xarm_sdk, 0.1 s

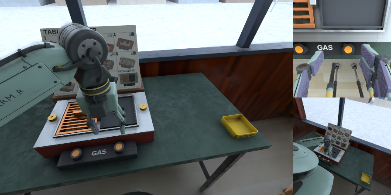R 496 59 147, 1 0 -100, 0 -100 0, 68. Base. Camera 239 -14 476, 75 -13 -65, -17 -99 0
arm.set_servo_cartesian([496.5, 58.7, 146.9, 179.9, -0.4, -0.2])
arm.set_gripper_position(484)
base.move(0.0, 0.0, 0.0)

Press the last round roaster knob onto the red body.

arm.set_servo_cartesian([511.0, 72.4, 192.9, 180.2, 0.1, -0.2])
arm.set_gripper_position(707)
base.move(0.1, -0.1, 0.0)
